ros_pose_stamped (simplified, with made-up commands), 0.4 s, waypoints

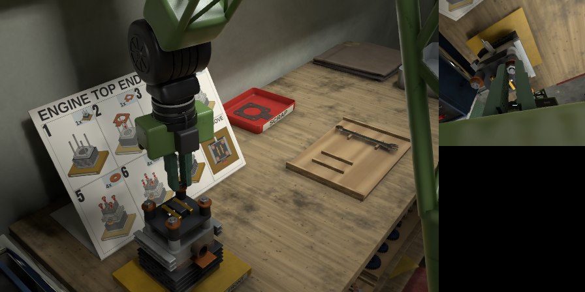R 606 95 170, -1 0 -100, 12 -99 0, 12. Base. Camera 66 285 614, 76 -37 -54, -44 -90 -1
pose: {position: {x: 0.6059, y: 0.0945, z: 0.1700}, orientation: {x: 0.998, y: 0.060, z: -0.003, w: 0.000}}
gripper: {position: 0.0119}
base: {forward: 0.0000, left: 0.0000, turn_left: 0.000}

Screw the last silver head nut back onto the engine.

pose: {position: {x: 0.6060, y: 0.0943, z: 0.1712}, orientation: {x: 0.964, y: -0.267, z: 0.000, w: 0.002}}
gripper: {position: 0.0001}
